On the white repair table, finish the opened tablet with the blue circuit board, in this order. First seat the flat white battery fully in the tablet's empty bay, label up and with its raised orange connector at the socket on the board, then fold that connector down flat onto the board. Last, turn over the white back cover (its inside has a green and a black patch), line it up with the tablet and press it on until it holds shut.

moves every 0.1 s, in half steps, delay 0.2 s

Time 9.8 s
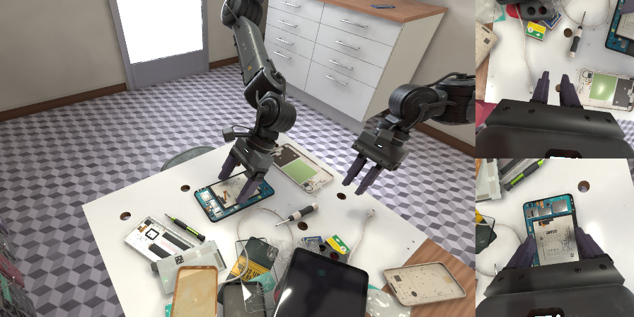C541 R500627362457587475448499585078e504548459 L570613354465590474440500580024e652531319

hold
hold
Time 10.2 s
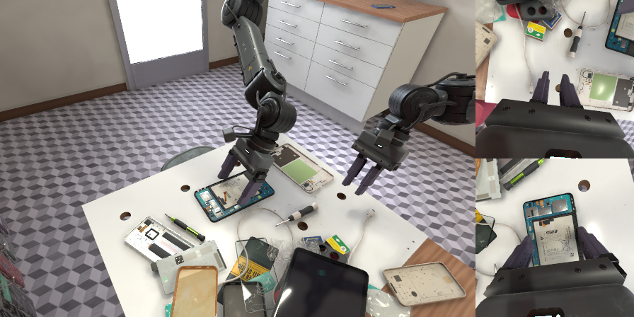C541 R500627362457587475448499585087e504548459 L570613354465590474440500580024e652531319

hold
R498498500500500500496
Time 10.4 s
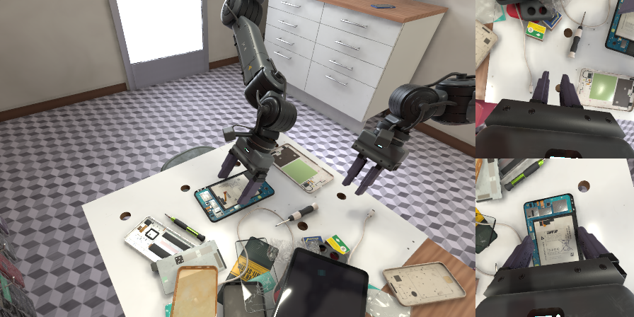C541 R500626362457587475448499585083e504548459 L570613354465590474440500580024e652531319

hold
R500500500500500500496
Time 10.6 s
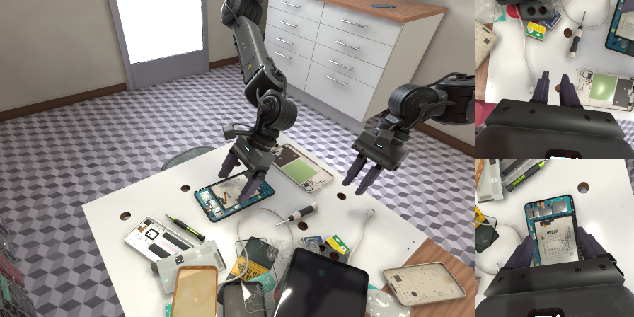C541 R500625362457587475448499585079e503548460 L570613354465590474440500580024e652531319

hold
R500500500500500500496
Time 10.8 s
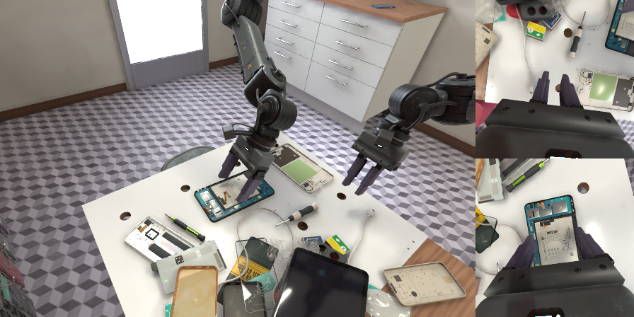C541 R500625362457587475448499585075e503548460 L570613354465590474440500580024e652531319

hold
R500500500500500500496
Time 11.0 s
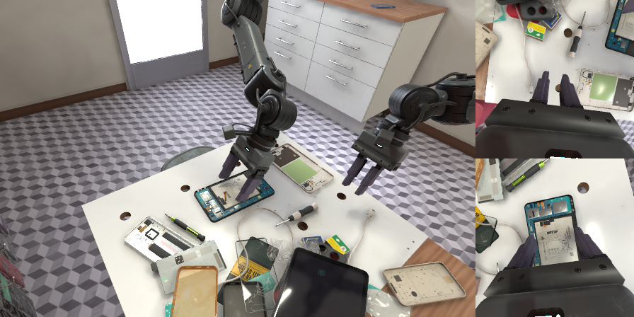C541 R500625362457587475448499585071e503548460 L570613354465590474440500580024e652531319

hold
R500500500500500500496
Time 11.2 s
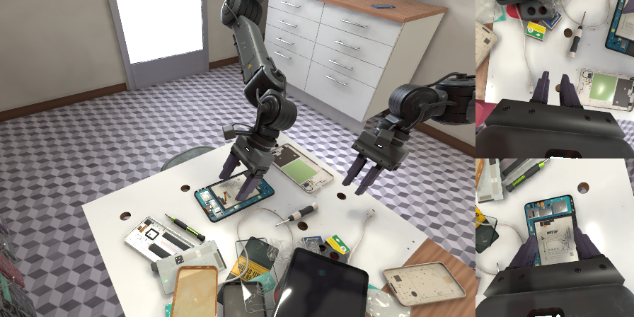C541 R500625362457587475448499585067e503548460 L570613354465590474440500580024e652531319

hold
R500500500500500500496
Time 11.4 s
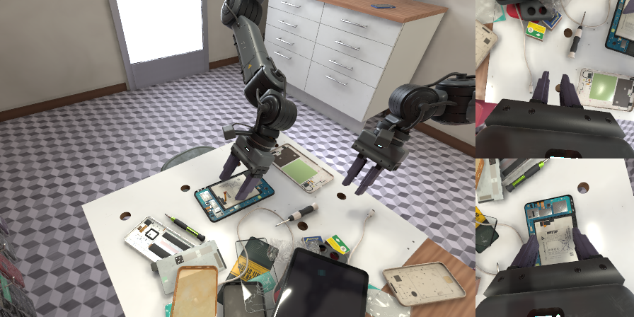C541 R500625362457587475448499585063e503548460 L570613354465590474440500580024e652531319

hold
R500500500500500500496
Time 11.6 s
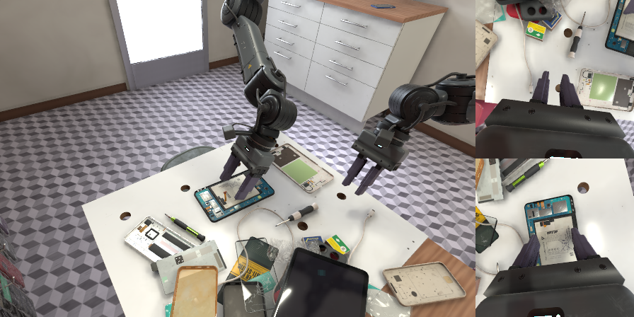C541 R500625362457587475448499585059e503548460 L570613354465590474440500580024e652531319

hold
R500500500500500500496
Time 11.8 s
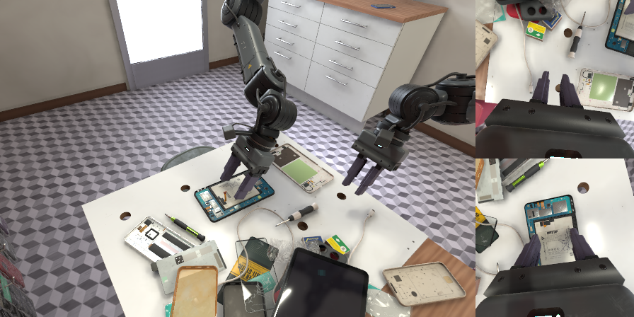C541 R500625362457587475448499585055e503548460 L570613354465590474440500580024e652531319

hold
R500500500500500500496
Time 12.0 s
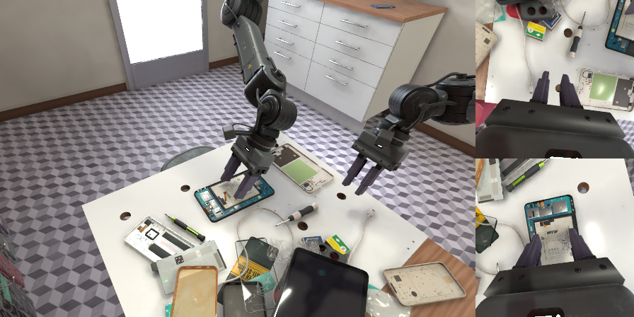C541 R500625362457587475448499585051e503548460 L570613354465590474440500580024e652531319

hold
R500500500500500500496
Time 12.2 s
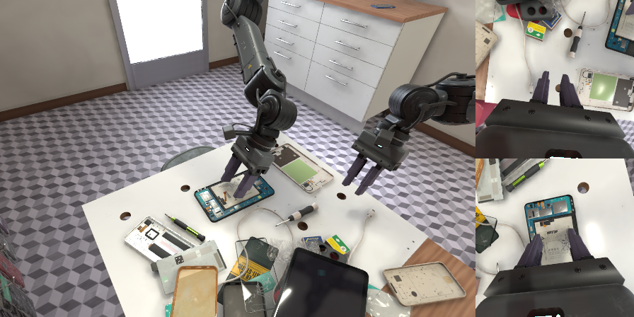C541 R500625362457587475448499585047e503548460 L570613354465590474440500580024e652531319

hold
R500500500500500500496
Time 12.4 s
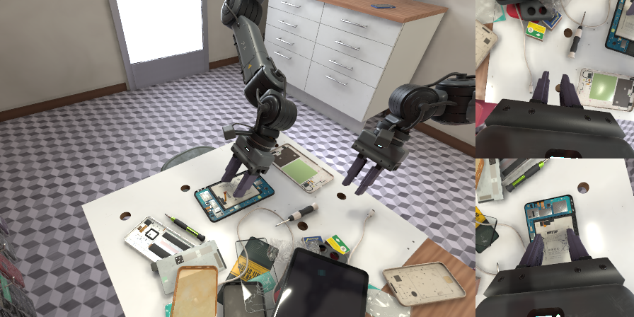C541 R500625362457587475448499585043e503548460 L570613354465590474440500580024e652531319

hold
R500500500500500500496
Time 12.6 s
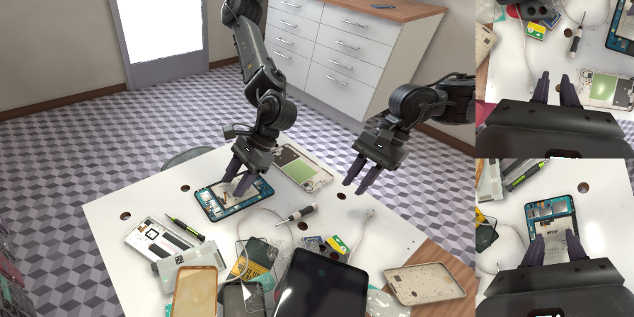C541 R500625362457587475448499585039e503548460 L570613354465590474440500580024e652531319

hold
R500500500500500500496
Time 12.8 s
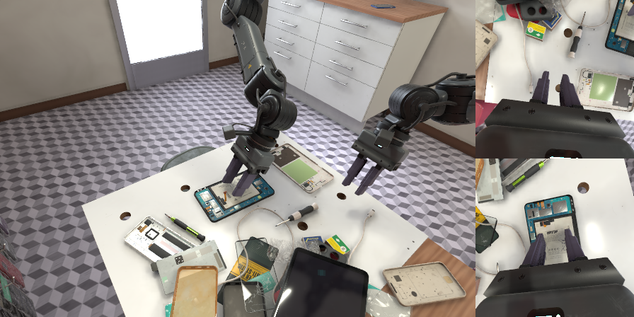C541 R500625362457587475448499585035e503548460 L570613354465590474440500580024e652531319

hold
R500500500500500500496
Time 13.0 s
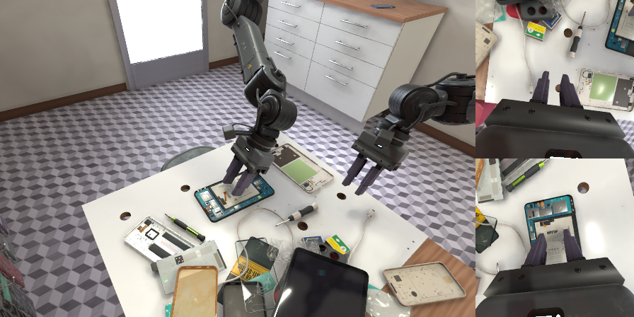C541 R500625362457587475448499585031e503548460 L570613354465590474440500580024e652531319

hold
R500500500500500500496
